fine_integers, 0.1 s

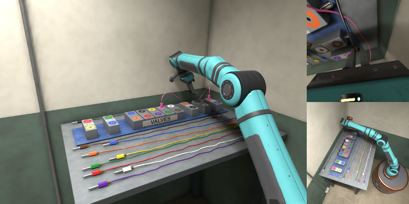R 955 -320 106, -9 -47 -88, 98 -20 1, 14. Base. Camera 11 512 452, 82 -48 -32, -50 -86 0
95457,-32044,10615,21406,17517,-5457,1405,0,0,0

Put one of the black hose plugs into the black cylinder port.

93456,-30566,13933,23400,17505,-3764,2,6,-2,-1
